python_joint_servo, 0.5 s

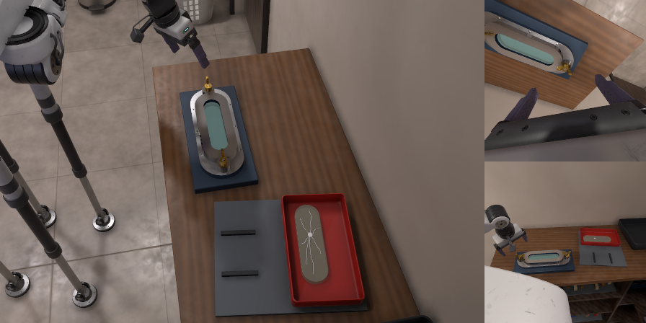R joints -92 106 64 136 77 87 80, 586 116 187, 31 9 -95, -76 62 -19, 110. Torso joints 613. Camera 813 -803 990, -6 60 -80, 99 10 1
arm.servo_j([-1.612, 1.856, 1.125, 2.369, 1.351, 1.518, 1.393])
arm.gripper.move(0.110)
torso.move(0.613)

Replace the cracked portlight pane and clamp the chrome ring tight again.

arm.servo_j([-1.612, 1.858, 1.120, 2.370, 1.349, 1.520, 1.392])
